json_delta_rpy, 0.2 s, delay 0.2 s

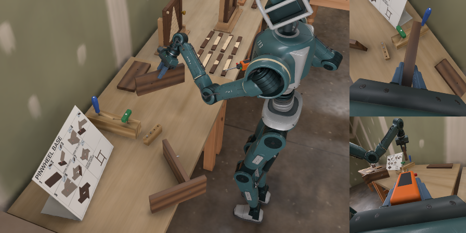R 212 -235 976, 72 69 -1, 69 -72 0, 42. L 578 132 1074, 39 42 -82, 73 -68 0, 22. Base. Camera -73 1438 2240, 28 -65 -71, -92 -38 -2

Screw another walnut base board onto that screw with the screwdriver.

{"right": {"grip": 0.29}, "left": {"grip": 0.01}, "base": {"forward": -4.2, "left": 35.1, "turn_left": 0.1}}
